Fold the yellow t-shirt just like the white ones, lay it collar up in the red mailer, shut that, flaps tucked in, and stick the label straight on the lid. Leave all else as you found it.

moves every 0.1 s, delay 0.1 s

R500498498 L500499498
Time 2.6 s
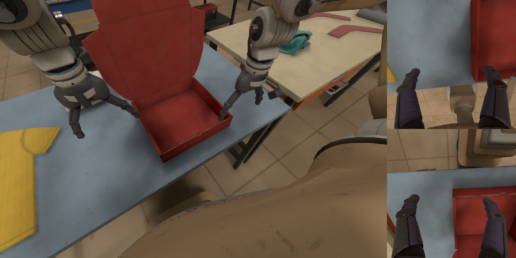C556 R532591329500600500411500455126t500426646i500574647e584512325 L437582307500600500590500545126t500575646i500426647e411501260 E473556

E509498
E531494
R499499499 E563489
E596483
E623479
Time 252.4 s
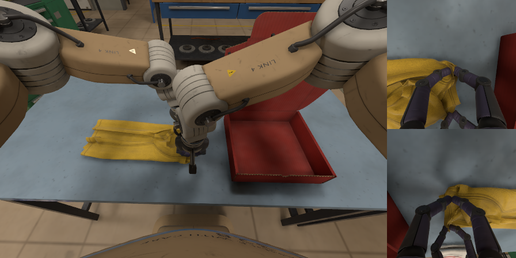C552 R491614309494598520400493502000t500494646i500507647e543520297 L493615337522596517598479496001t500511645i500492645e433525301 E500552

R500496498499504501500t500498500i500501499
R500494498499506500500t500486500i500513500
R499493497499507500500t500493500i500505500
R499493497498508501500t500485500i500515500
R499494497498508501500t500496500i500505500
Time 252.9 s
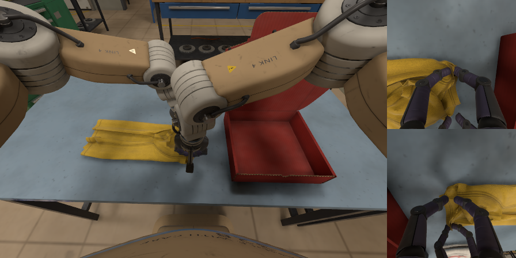C552 R491612308495598518401492511013t500484646i500514647e543519296 L493615337522596517598479496001t500511645i500492645e433525301 E500552

R499495497498509501500t500489500i500512500
R499496498498509501500t500497500i500505500
R499497498498510502500t500494500i500507500
R498498497498511502500e500500500
R498499497498511501500t500498500
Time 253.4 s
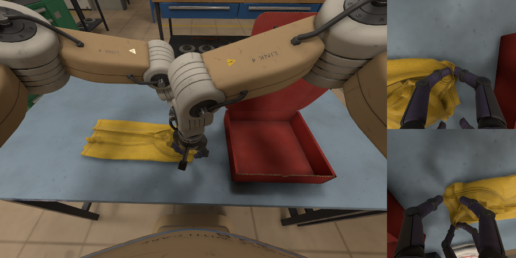C552 R490610307495599515405490529035t500474646i500525647e542520296 L493615337522596517598479496001t500511645i500492645e433525301 E500552

R499499497498510501500
R498499497498510502500
R498499498498511502500
R498499498498512502500
R498499497498511502500
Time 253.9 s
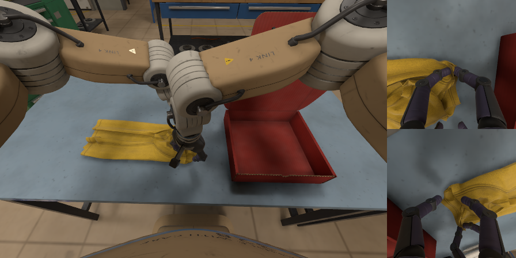C552 R489610306495599512413490549038t500472646i500527647e542521297 L493615337522596517598479496001t500511645i500492645e433525301 E500552

R498499497498511502500
R499499498498511502500
R499499498498510501500
R498499497498509501500
R498500497498509501500
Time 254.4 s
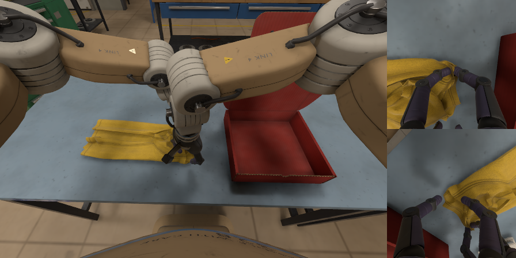C552 R488610305494599509425489566038t500472646i500527647e542523297 L493615337522596517598479496001t500511645i500492645e433525301 E500552

R498502498499508501500
R499506498499507501500
R499510498498506501500
R500513499
R500513499
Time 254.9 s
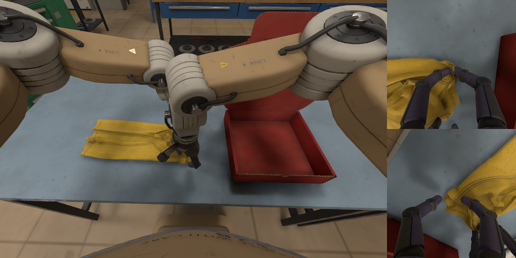C552 R487614305493600506435491575038t500472646i500527647e541527298 L493615337522596517598479496001t500511645i500492645e433525301 E500552

R500509499
hold
hold
Rt500502500i500498500
Rt500503500i500494499
Rt500509498i500486496
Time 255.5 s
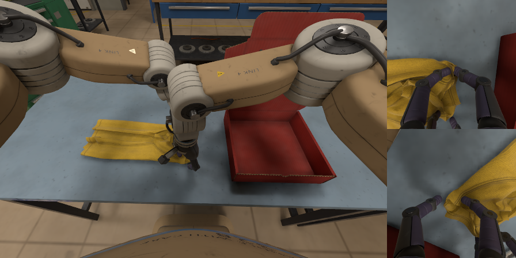C552 R487617305493600507435490575034t500475646i500525646e541529298 L493615337522596517598479496001t500511645i500492645e433525301 E500552

Rt500514496i500478493
Rt500514495i500479493
R501499498t500510497i500486496
Rt500504500i500495500
Rt500500502i500501502
